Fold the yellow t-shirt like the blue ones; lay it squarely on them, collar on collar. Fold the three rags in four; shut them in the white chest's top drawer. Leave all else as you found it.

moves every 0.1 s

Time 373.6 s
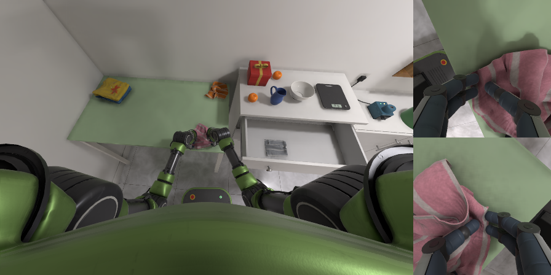C564 R507722351499600500556501417007t500488645i512512646m488511646e549655257 L473722347500600501547499588006t500511646i512488646m488488646e442655248 E500564

Rt500504500i500496500m500495500 Lt500495500i500505500m500505500
Ri500495500m500495500 Lt500495500i500505500m500505500
Rt500503501m500495500 Lt500495500i500504500m500505500
Rt500503501i500495500m500495500 Lt500495500i500504500m500505500
Rt500504501i500495500m500495500 Lt500495500i500505500m500505500
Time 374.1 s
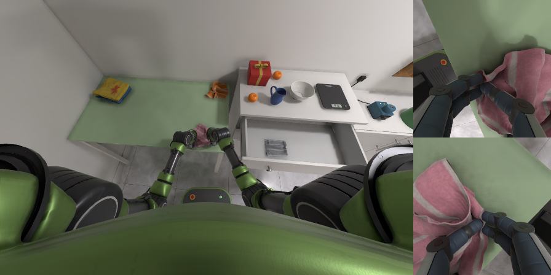C564 R507722351500600500556500417000t500491645i512508647m488506647e549655257 L473722347500600501547499588000t500506646i512492647m488493647e442655248 E500564

Rt500499500i500494500m500494500 Lt500499500i500505500m500505500
Ri500494500m500494499 Lt500500499i500506499m500506499
Rt500505498i500496498m500495498 Lt500491496i500507497m500507497
Rt500514494i500492495m500491495 L500502499t500483492i500512494m500511494
R500503499t500521490i500488492m500486492 L500502499t500477488i500516492m500515492
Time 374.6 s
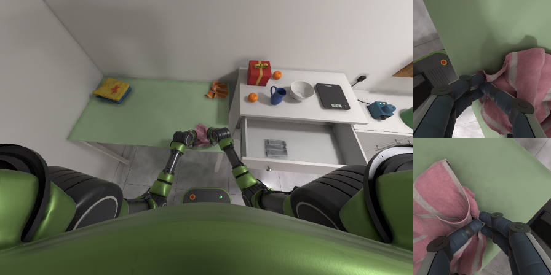C564 R507722351500600500556500417000t500492645i512504647m488504647e549655257 L473722347500600501547499588000t500506646i512493647m488497646e442655248 E500564

Rt500521489i500486492m500484491 Li500516492
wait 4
R501500498 L500500499
R501498498 L499498499
R501494498 L499495500
R500491499 L499491500
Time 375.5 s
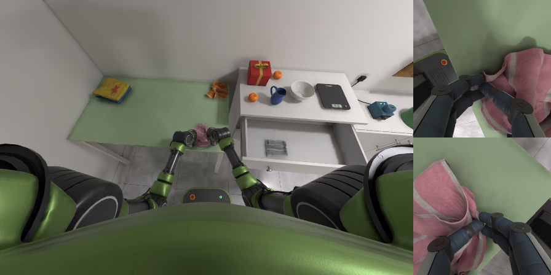C565 R507722350500600500556500417000t500493645i512504646m488505647e549655257 L473721346500600500547500588000t500504646i512493647m488499646e442655248 E500564

R500487499t500519490 L500488501
R500486499 L500486500
R501485499 L500485501
R501485499 L500484501
R501486499 L499486501
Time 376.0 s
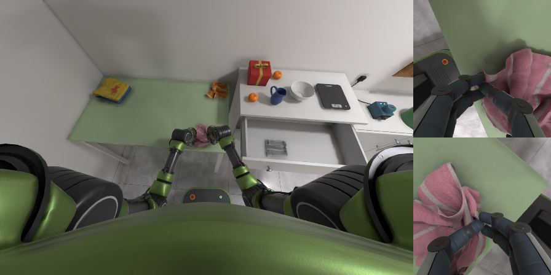C565 R507716350500600500556500417000t500493645i512504646m488505647e550655256 L472716347500600500547500588000t500504645i512493647m488499646e442655248 E500564

R500488499 L499487501
R500490499 L500491501
R500493499 L500493501
R500496499 L500496500
hold
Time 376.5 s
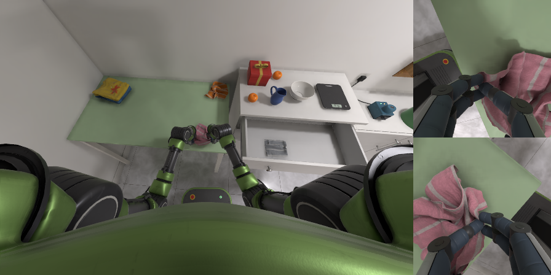C565 R507712350500600500556500417000t500493645i512504646m488505647e550655256 L472712348500600500547500588000t500504645i512493647m488499646e442655248 E500564

hold
hold
R501494500 L500495500
R501489500 L500489502
R502481501 L500482504
R502476502 L499476505
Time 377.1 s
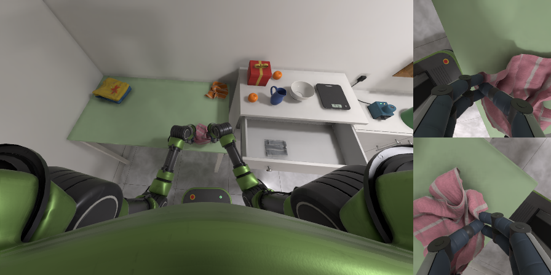C565 R508708351500600500556500417000t500493645i512504646m488505647e550655256 L472708348500600500547500588000t500504645i512493647m488499646e442655249 E500564

R502470504 L499470507500501501500
R502466505 L499466508
R502463505501499500500 L500464509
R502463505 L500463510499501500500
R503463505 L500463510499502500500
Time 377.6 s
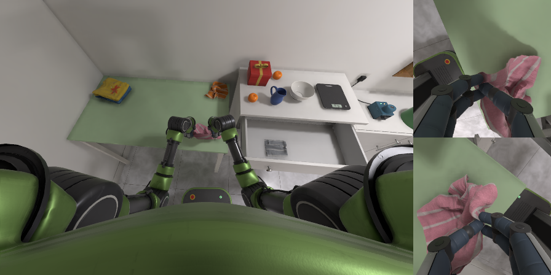C565 R508694353500600501557501418000t500493645i512504646m488505647e549655259 L472694352500600500548500588000t500504645i512493647m488499646e443655255 E500564

R503463506 L500463511
R503463507 L500463511500502500500
R502464508500499500500 L501463512
R502464509 L501464512
R502464509 L501464512500501500500
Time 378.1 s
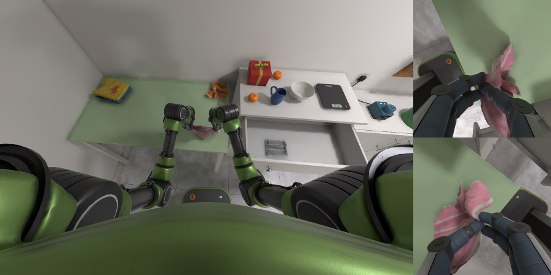C565 R509677357499600501557501418000t500493645i512504646m488505647e547654266 L472677358500600500550500586000t500504646i512493647m488499646e446654264 E500564

R502464509 L500464513500502500500
R502464510 L500464514
R503464510499499499500 L501464514500502500500
R503465511 L501465514
R502467511500499500500 L501467513
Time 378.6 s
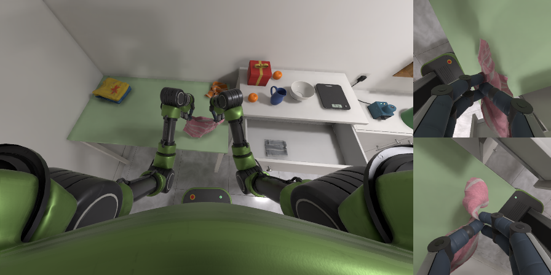C565 R510662361500600500558500419000t500493645i512504646m488505647e543651277 L472662364500600500553500585000t500504646i512493647m488499646e448651277 E500564

R502471510 L501471512500501501500
R501477507 L501477509
R501484505 L501484506500501500500
R501491502 L500491503
hold
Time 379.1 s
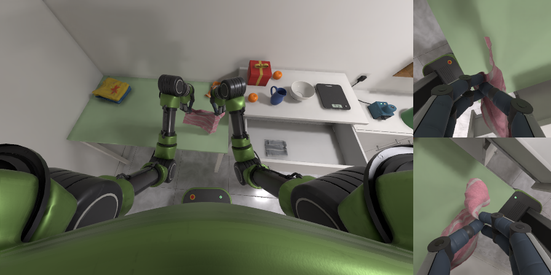C565 R511652365500600500559501419000t500493645i512503646m488505647e542648284 L473652368500600500554500584000t500504646i512493647m488499646e449648285 E500564

hold
hold
L500499499
hold
hold
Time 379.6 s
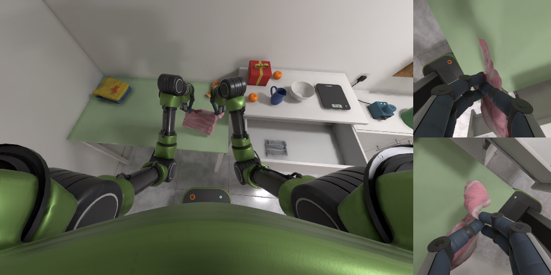C565 R511652365500600500559501419000t500493645i512503646m488505647e542648284 L473652369500600500554500584000t500504646i512494647m488499646e450647286 E500564

hold
hold
hold
hold
hold
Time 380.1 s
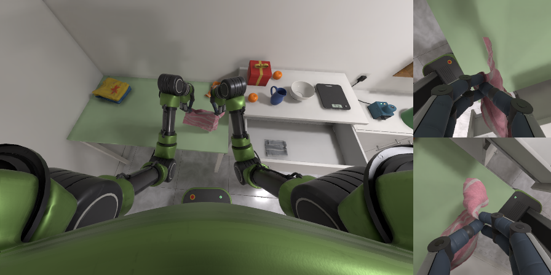C565 R511652365500600500559501419000t500493645i512503646m488504647e542648284 L473652369500600500554500584000t500504646i512493647m488499646e450647286 E500564

hold
hold
hold
hold
hold
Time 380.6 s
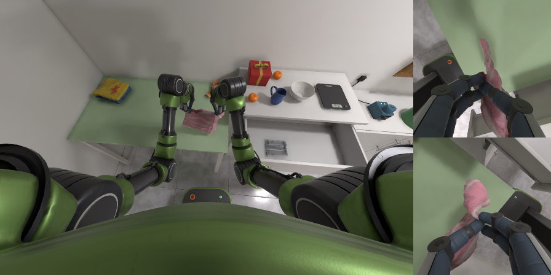C565 R511652365500600500559501419000t500493645i512503646m488504647e542648284 L473652369500600500554500584000t500504646i512494647m488499646e450647286 E500564

hold
hold
hold
hold
hold
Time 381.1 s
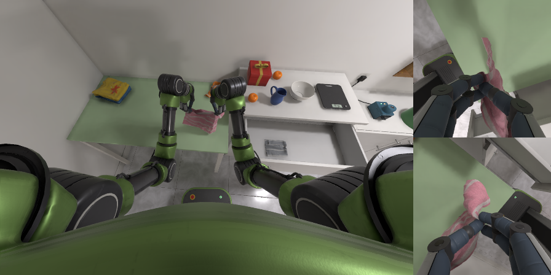C565 R511652365500600500559501419000t500493645i512503646m488505647e542648284 L473652369500600500554500584000t500504646i512494647m488499646e450647285 E500564

hold
hold
hold
hold
hold
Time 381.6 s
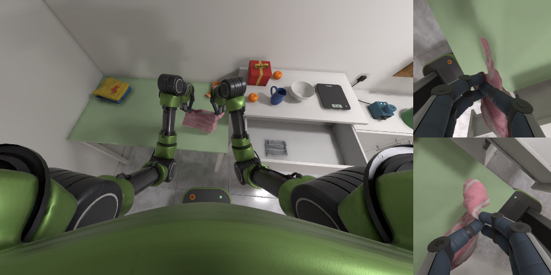C565 R511652365500600500559501419000t500493645i512503646m488504647e542648284 L473652369500600500554500584000t500504646i512494647m488499646e450647286 E500564

hold
hold
hold
hold
hold
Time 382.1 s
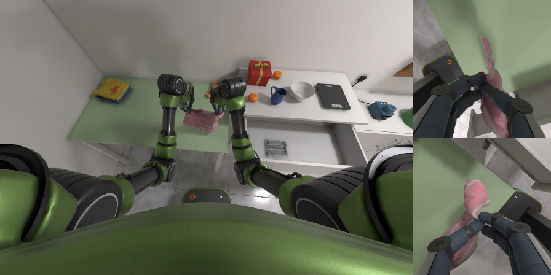C565 R511652365500600500559501419000t500493645i512503646m488505647e542648284 L473652369500600500554500584000t500504646i512494647m488499646e450647286 E500564

hold
B505504498
B516512493
B529522487
B539529483
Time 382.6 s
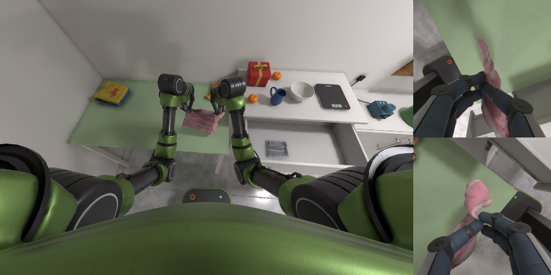C564 R510652366499600501559501419000t500493645i512503646m488505647e539648288 L472651370500600500554500584000t500504646i512494647m488499646e447647291 E500564

B544532482
B544532482
B538528483
B529521487
B516512493
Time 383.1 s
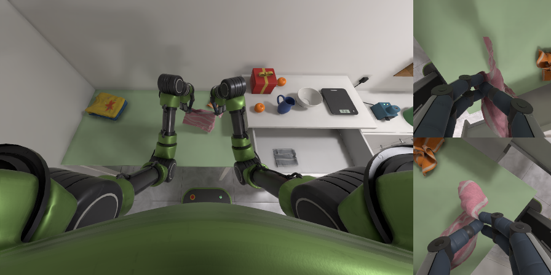C565 R512653364500600500558500419000t500493645i512503646m488504647e543648281 L474653367500600499554500584000t500504646i512494647m488499646e451647283 E500564

hold
hold
R502498497
hold
hold
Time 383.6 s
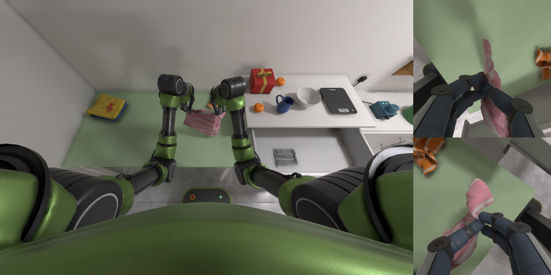C564 R511652365499600501559501419000t500493645i512503646m488504647e541648285 L473652369500600500554500584000t500504645i512494647m488499646e449648287 E500564

hold
hold
hold
hold
hold
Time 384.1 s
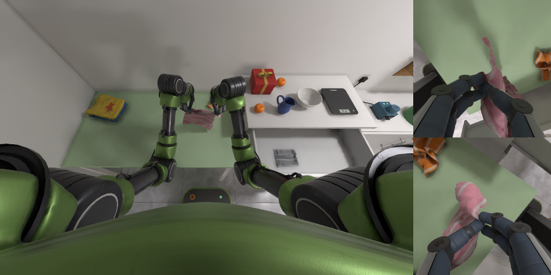C565 R511652365500600500559501419000t500493645i512503646m488504647e542648284 L473652368500600500554500584000t500504645i512494647m488499646e450647285 E500564

hold
hold
hold
hold
R500499498 L500499498
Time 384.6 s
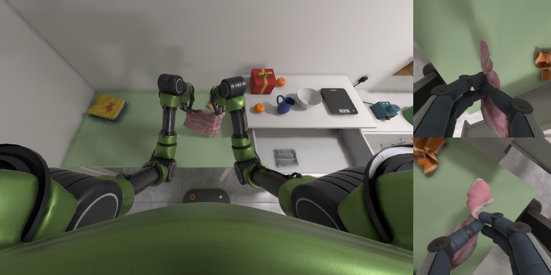C565 R511652365500600500559501419000t500493645i512503646m488504647e542648284 L473652369500600500554500584000t500504645i512494647m488499646e450647285 E500564

hold
hold
hold
hold
hold
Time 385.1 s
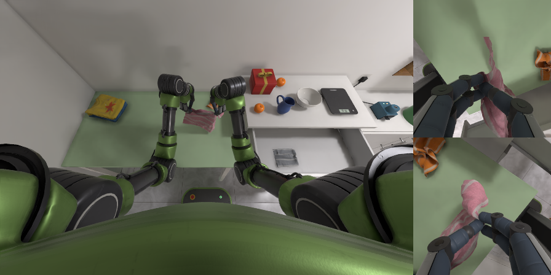C565 R511652365500600500559501419000t500493645i512503646m488504647e542648284 L473652369500600500554500584000t500504645i512494647m488499646e450647285 E500564

hold
hold
hold
hold
hold
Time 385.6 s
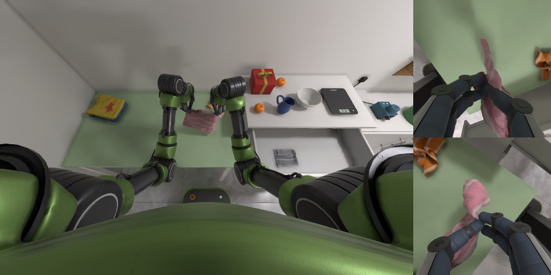C565 R511652365500600500559501419000t500493645i512503646m488504647e542648284 L473652369500600500554500584000t500504645i512494647m488499646e450647285 E500564

hold
hold
hold
hold
hold
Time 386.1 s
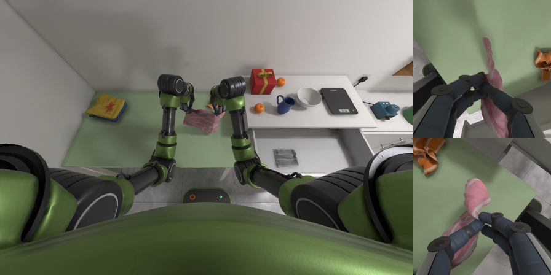C565 R511652365500600500559501419000t500493645i512503646m488504647e542648284 L473652369500600500554500584000t500504645i512494647m488499646e450647285 E500564

hold
hold
hold
hold
hold
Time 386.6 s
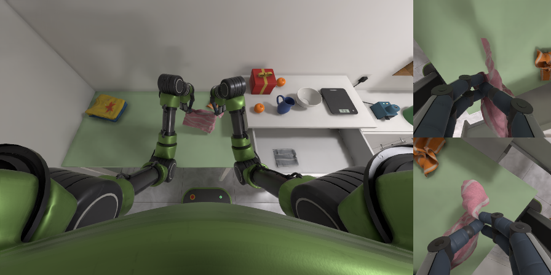C565 R511652365500600500559501419000t500493645i512503646m488504647e542648284 L473652369500600500554500584000t500504645i512494647m488499646e450647285 E500564

hold
hold
hold
hold
hold
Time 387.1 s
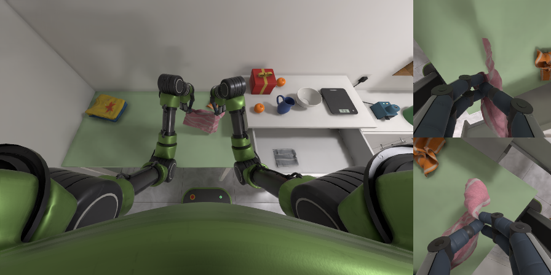C565 R511652365500600500559501419000t500493645i512503646m488504647e542648284 L473652369500600500554500584000t500504645i512494647m488499646e450647285 E500564

hold
hold
hold
hold
hold
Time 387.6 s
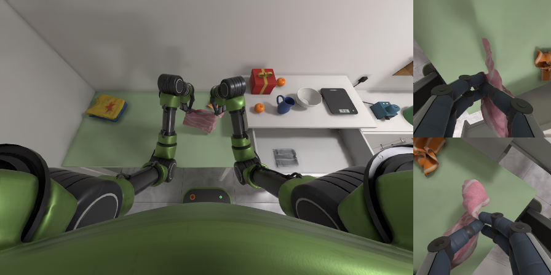C565 R511652365500600500559501419000t500493645i512503646m488504647e542648284 L473652369500600500554500584000t500504645i512494647m488499646e450647285 E500564

hold
hold
hold
hold
hold
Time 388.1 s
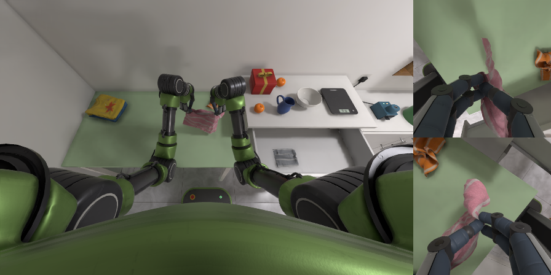C565 R511652365500600500559501419000t500493645i512503646m488504647e542648284 L473652369500600500554500584000t500504645i512494647m488499646e450647285 E500564

hold
hold
hold
hold
R501499500 L501501500
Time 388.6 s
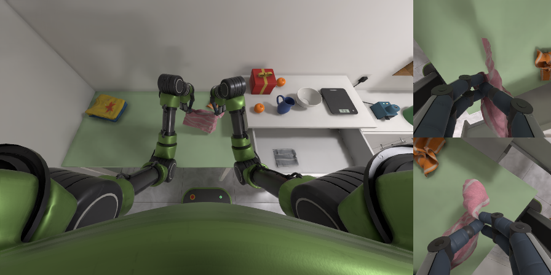C565 R511652365500600500559501419000t500493645i512503646m488504647e542648284 L473652369500600500554500584000t500504645i512494647m488499646e450647285 E500564

R501499502 L501502501
R502499504500499500500 L502505502
R503499506 L503507503
R503499508500499500500 L504510503
R503498509500499500500 L504511504
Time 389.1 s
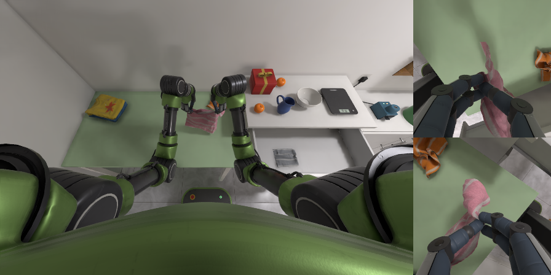C565 R512652368500600500559500420000t500493645i512504646m488505647e542647286 L474655370500600500554500584000t500504645i512494647m488499646e450648285 E500564

R503498510500498500500 L504511505
R503498510 L505511505
R503499509 L504510505500501500500
R503499508500499499500 L504510504
R503498506 L503507503
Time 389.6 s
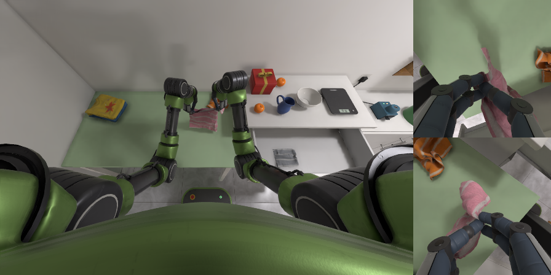C565 R513652372500600500561500421000t500493645i512503646m488504647e542645289 L476660373500600499554501584000t500504645i512494647m488499646e450648285 E500564

R502498504500499500500 L502505501
hold
hold
L500500499
hold
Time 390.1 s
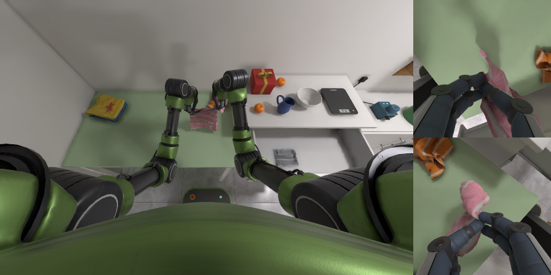C565 R513651373500600500562500421000t500493645i512503646m488504647e542645290 L476661373500600500554500584000t500504646i512494647m488499646e450648285 E500564

hold
hold
hold
hold
hold
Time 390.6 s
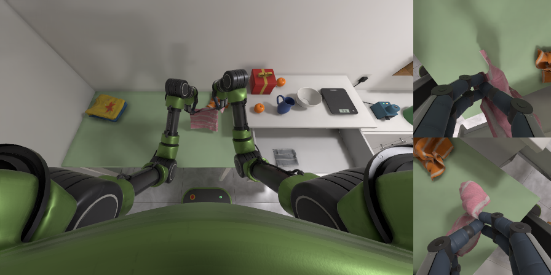C565 R513651373500600500562500421000t500493645i512503646m488504647e542645290 L477661373500600500554500584000t500504646i512494647m488499646e450648285 E500564

R501499523 L499499523501500500500
R501499548 L499499548
R501500570 L499501571
R501506569 L500506570
R501525519 L499522522
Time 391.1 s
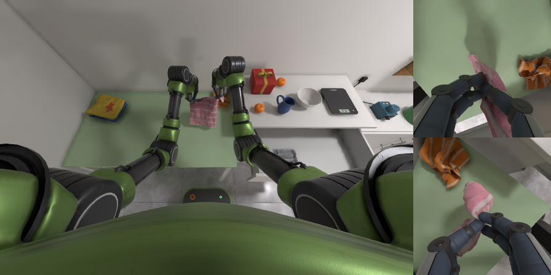C565 R513652393500600499562499421000t500493645i512503646m488504647e540636304 L477662394500600500554500584000t500504646i512494647m488499646e452639300 E500564

R501547455 L499540462
R500567403 L500557413
R500574383 L500564394
R501573389501501499500 L500563401
R501569406 L500558417
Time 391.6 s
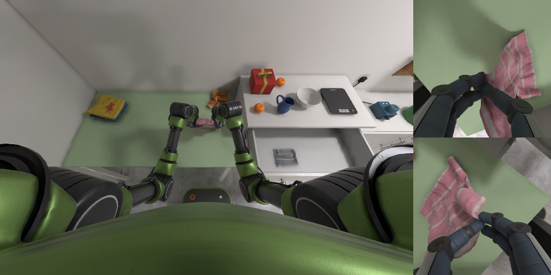C564 R513683357500600501561501421000t500493645i512503646m488505647e547653269 L476688362500600501554499584000t500504645i512494647m488499646e447653270 E500564

R501559427499501500500 L500548439
R501549443 L499539455
R501537457 L500526469
R500527466 L500517477
R500516478 L500508486
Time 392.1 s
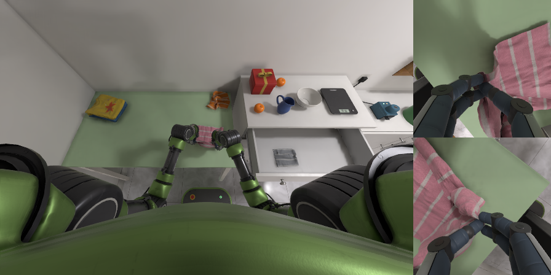C565 R513701334500600500561500420000t500493645i512503646m488504647e556655241 L477702343500600500554500584000t500504645i512494647m488499646e441655247 E500564

hold
hold
L499500500
R501500499
hold
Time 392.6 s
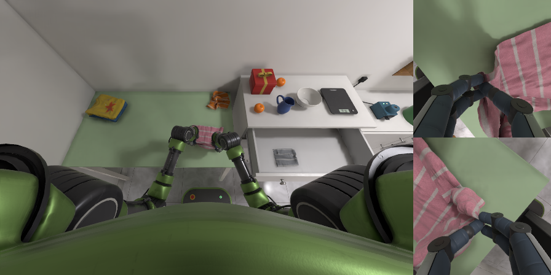C565 R513703332500600500561500420000t500493645i512503646m488504647e557655239 L476703342500600500554500584000t500504645i512494647m488499646e441655245 E500564

hold
L500499499
hold
hold
R500501498 L500501498
R500503495 L499503496
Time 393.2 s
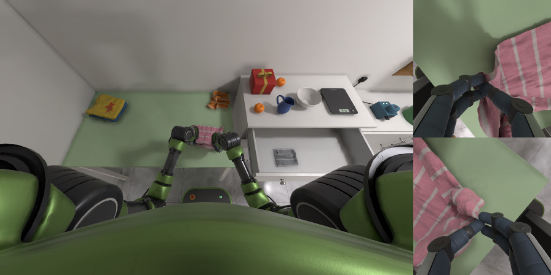C565 R513703332500600500561500420000t500493645i512503646m488504647e557655238 L477703342500600500554500584000t500504645i512494647m488499646e441655246 E500564

R500506492 L499506492
R499508489 L499508490
R499510487 L499510488
R499512486 L499511487
R500514486 L499512487
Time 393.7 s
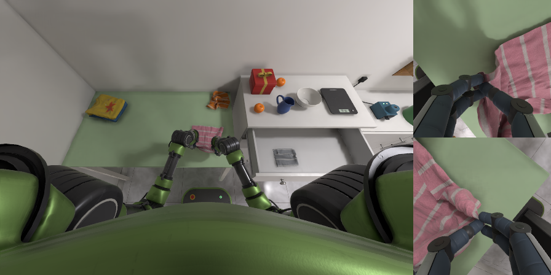C564 R513707327500600500561500420000t500493645i512503646m488504647e559654235 L476707338500600500554500584000t500504645i512494647m488499646e439655242 E500564

R499514487500499500500 L499513487
R499514487 L499513487
R499515487 L499513487
R500516487 L499512488
R500515488 L499512489
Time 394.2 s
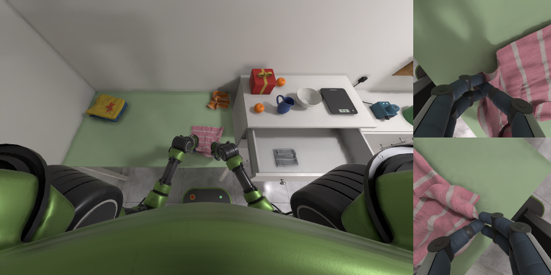C564 R513714322500600500561500421000t500493645i512503646m488504647e561653231 L476713333500600500554500584000t500504645i512494647m488499646e438654237 E500564

R500514489 L499511490
R500513491 L499510491
R500511494 L499507493
R500508495 L500505496
L500503497
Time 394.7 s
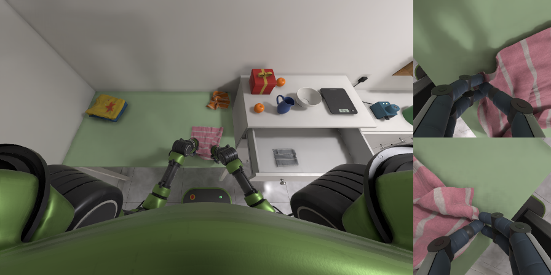C564 R512719319500600500561500421000t500493645i512503646m488504647e563653230 L476717330500600500554500584000t500504645i512494647m488499646e436654234 E500564

hold
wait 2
Rt500516491i500489494m500486493
Rt500504497i500500498m500498497
Rt500491500i500512500m500511499
Rt500486501i500516501m500515500
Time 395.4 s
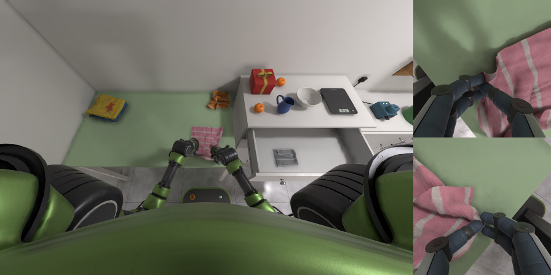C564 R513719319500600500561500421002t500490644i512509645m488508646e563653229 L476717330500600500554500584000t500504645i512494647m488499646e436654234 E500564

Rt500484501i500517501m500517500
Rt500491501i500509501m500509501
Rt500497500
hold
Rt500501500
Ri500499500
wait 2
R500497499
R500493499
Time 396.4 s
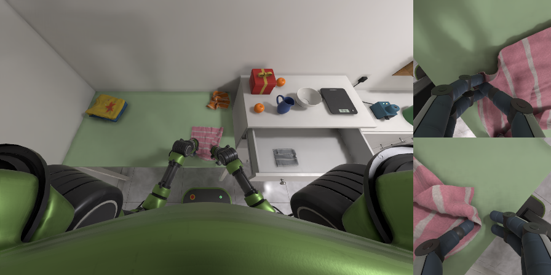C564 R512719319500600500561500421024t500479645i512520647m488520647e563653229 L476717330500600500554500584000t500504645i512494647m488499646e436654234 E500564

R500489498
R500485498
R501483498
R502482498500501500500
R505483498500502500500
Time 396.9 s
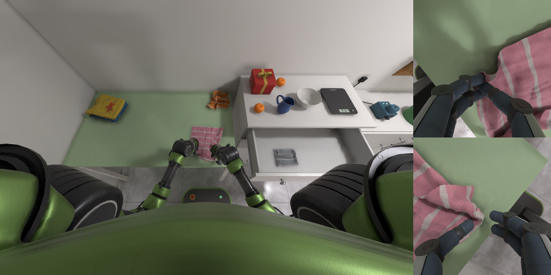C564 R513713319500600500561500421024t500479645i512520647m488520647e563652228 L476717330500600500554500584000t500504645i512494647m488499646e436654234 E500564

R509484497500503500500
R514485497500503500500
R517486497500503500500
R519488498500503499500
R519491498
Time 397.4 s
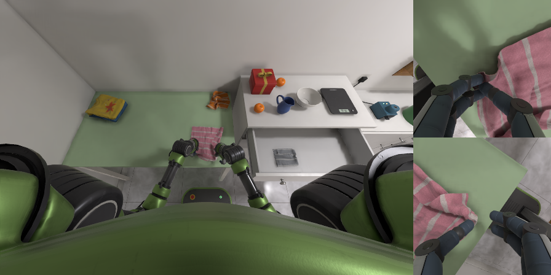C564 R518707318500600500558500418024t500479645i512520647m488520647e563651224 L476717330500600500554500584000t500504645i512494647m488499646e436654234 E500564

R517493499500502500500
R513496498
R508497499
R503499499
hold
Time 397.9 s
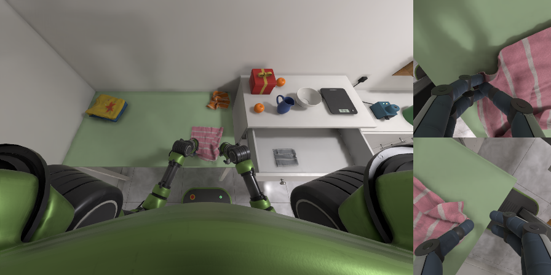C564 R524705318500600500556500417024t500479645i512520647m488520647e562650221 L476717330500600500554500584000t500504645i512494647m488499646e436654234 E500564

hold
hold
R500501500
R500503501500500499500
R500506503499500499500
R500509504
